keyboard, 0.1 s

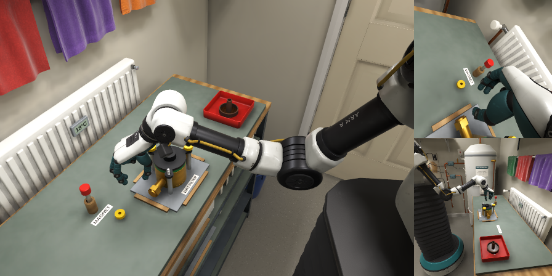R -177 624 531, 1 100 1, -99 1 -16, 36, tips 15 21 125, 24 72 125, 6 72 125, -10 40 66, -21 39 60. Base. Camera 756, 1 67 74, 100 -2 0

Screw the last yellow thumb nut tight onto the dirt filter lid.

> a11 f13 s10 q8
